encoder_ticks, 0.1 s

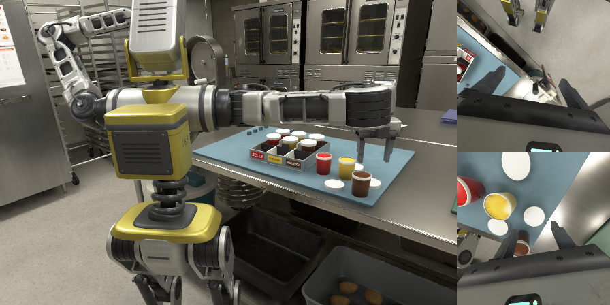R joints 80 123 -83 104 -85 88 -24, 176 -592 103, 0 1 -100, 10 -99 -1, 67. L joints 145 38 -94 115 -38 99 -100, 256 114 347, 0 0 -100, 0 100 0, 110. Torso joints 432. Base. Camera -714 -312 465, 92 17 -36, 16 -99 -6
2956,3442,1106,3231,1083,3044,1772,67,3698,2481,981,3355,1618,3169,907,110,432,0,0,2048

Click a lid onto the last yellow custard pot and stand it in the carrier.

2954,3442,1101,3232,1081,3038,1774,67,3698,2480,981,3355,1618,3169,907,110,432,0,0,2048
